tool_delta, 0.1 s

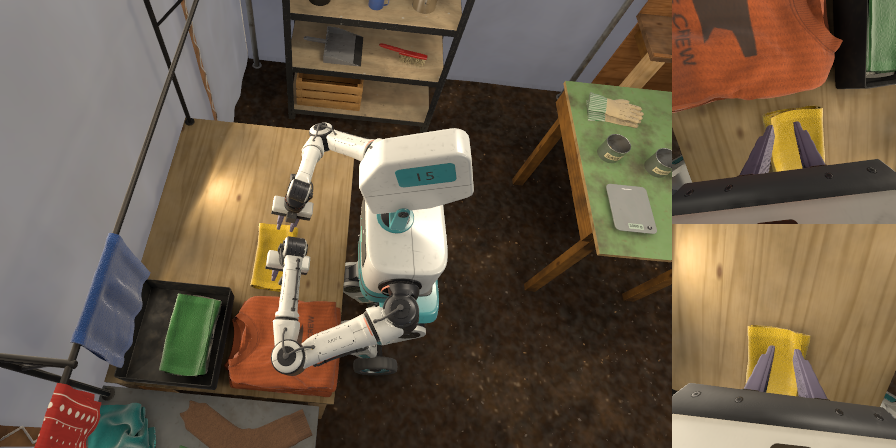R -100 1426 712, -21 98 1, 98 21 -7, 35. L -105 1426 521, -20 98 1, -98 -20 6, 36. Base. Camera 2304, 5 89 45, 100 -6 0

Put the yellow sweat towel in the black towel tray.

R507489502500500502500 L493514503500500502500 B488500513
